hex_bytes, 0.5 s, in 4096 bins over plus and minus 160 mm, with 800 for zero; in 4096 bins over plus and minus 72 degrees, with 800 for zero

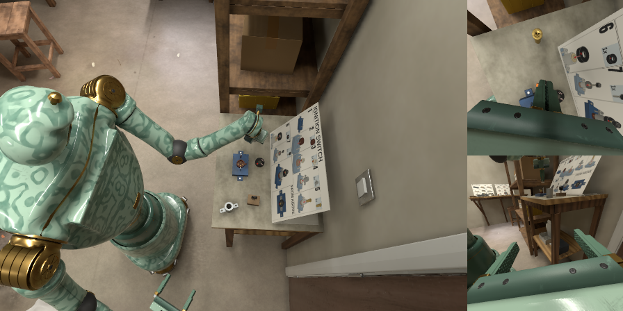R -190 1192 -24, 47 7 88, 87 -18 -46, 110. L 108 1020 546, 17 95 26, 84 0 -55, 3. Base. Camera 1939, 1 91 41, 100 -2 0

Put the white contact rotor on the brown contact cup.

80080080080080080000033E79C8268E67F553AFFE800800800
